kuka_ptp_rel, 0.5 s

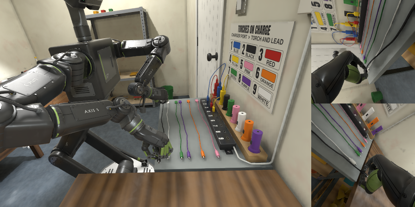R joints 68 88 -102 142 18 -66 69, 335 -345 830, 3 -25 -97, 100 4 2, 1, tips 17 34 106, 18 57 108, 7 44 65, -10 42 58, -21 41 52. L joints 92 -7 -125 116 65 -115 114, 335 85 843, 3 71 -71, -100 -2 -7, 5, tips 13 -32 125, 15 -60 126, 7 -44 64, -10 -41 57, -21 -42 52. Torso joints 385. Base. Camera 396 -733 1241, -11 89 -44, 99 7 -11

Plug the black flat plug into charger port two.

R: PTP_REL {A1 0.98, A2 0.27, A3 0.12, A4 0.61, A5 1.10, A6 -0.54, A7 -0.60}
R: GRIP(0.0)
R: SET_middle({middle_x 0.0, middle_y -0.1, middle_z 1.1})
R: SET_ring({ring_x -0.5, ring_y 0.0, ring_z 1.0})
R: SET_little({little_x -0.5, little_y 0.4, little_z 0.9})
L: PTP_REL {A1 0.79, A2 -0.03, A3 0.40, A4 0.29, A5 0.68, A6 0.07, A7 -0.12}
L: GRIP(0.0)
L: SET_middle({middle_x 0.1, middle_y -0.1, middle_z 1.3})
L: SET_ring({ring_x 0.8, ring_y 0.5, ring_z 1.5})
L: SET_little({little_x -0.1, little_y 0.9, little_z 1.0})
SET_torso({t1 -1.5})
